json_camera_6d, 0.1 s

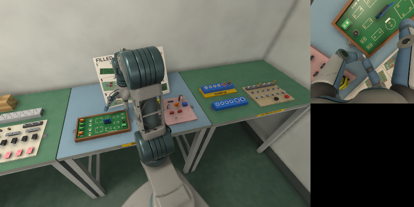R -161 19 820, -6 71 70, -25 -69 68, 4, tips 0 -12 158, 107 0 151, 0 12 158, -107 0 151. Base. Head -37 45. Camera 1436, 0 -70 -71
{"arm": {"position": [-0.161, 0.019, 0.820], "rotation": [-0.967, 0.131, -0.218, -0.247, -0.690, 0.681], "gripper": 0.004, "thumb": [0.000, -0.012, 0.158], "index": [0.107, 0.000, 0.151], "middle": [0.000, 0.012, 0.158], "ring": [-0.107, 0.000, 0.151]}, "base": [0.000, 0.000, 0.000], "head": [-0.644, 0.793]}

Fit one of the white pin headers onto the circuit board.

{"arm": {"position": [-0.186, 0.031, 0.833], "rotation": [-0.967, 0.129, -0.222, -0.248, -0.693, 0.677], "gripper": 0.000, "thumb": [0.000, -0.006, 0.156], "index": [0.108, 0.000, 0.150], "middle": [0.000, 0.003, 0.155], "ring": [-0.107, 0.000, 0.150]}, "base": [0.000, 0.000, 0.000], "head": [-0.642, 0.793]}
